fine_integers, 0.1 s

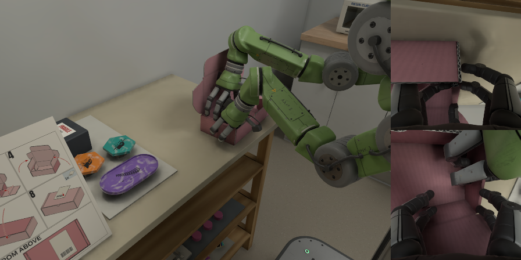R 527 58 62, 4 34 -94, -7 94 34, 83, tips 18 -47 146, 18 51 146, -18 49 146, -18 -47 146. L 478 110 21, 44 6 -90, -7 100 3, 15, tips 18 15 128, 18 -17 127, -18 -14 131, -18 13 129. Base. Camera -1 785 603, 54 -62 -57, -75 -67 1
52678,5823,6184,-944,30411,5367,8278,1809,-4737,14647,1842,5140,14619,-1842,4867,14646,-1842,-4735,14629,47847,11019,2054,-850,26847,680,1526,1837,1472,12837,1842,-1654,12722,-1842,-1432,13094,-1842,1332,12930,0,0,0

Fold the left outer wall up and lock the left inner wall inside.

52435,4749,3795,-893,30715,4119,6753,1810,-4745,14647,1842,840,13919,-1842,2184,14441,-1842,-4664,14638,48024,10943,1956,-848,26882,696,3023,1837,2222,13036,1842,-2417,12921,-1842,-2332,13094,-1842,2234,13028,17,-8,-6
